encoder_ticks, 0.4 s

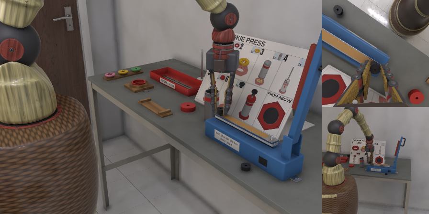R joints 13 19 33 88 0 40 128, 593 -126 928, -1 0 -100, -63 77 0, 25. Torso joints 252. Base. Camera -62 -942 1385, 43 81 -40, 87 -49 -3
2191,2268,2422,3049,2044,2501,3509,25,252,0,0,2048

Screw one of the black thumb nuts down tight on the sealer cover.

2192,2263,2426,3053,2045,2490,3893,40,252,0,0,2048
